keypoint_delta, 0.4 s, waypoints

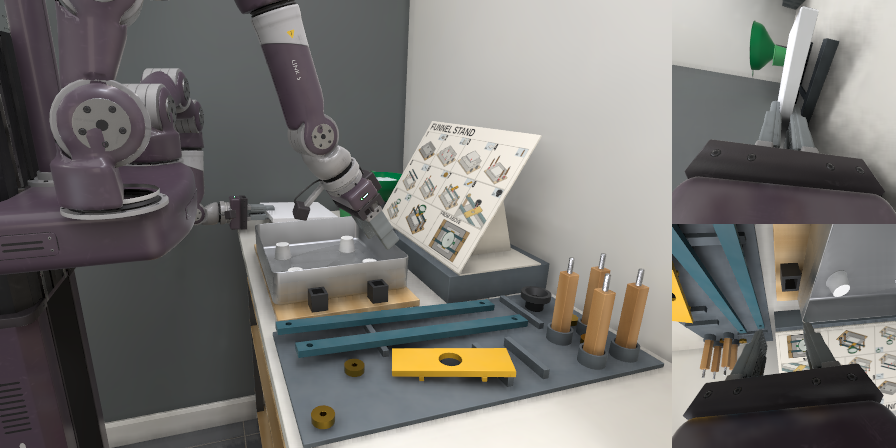R 78 248 739, 51 82 26, -44 -1 90, 52. L -206 357 1285, 93 8 35, -7 100 -3, 14. Base. Camera 406, 0 30 96, 100 1 0

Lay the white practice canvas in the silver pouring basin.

R563483424507489461542490473 L500468500501494500500503500 B500500500
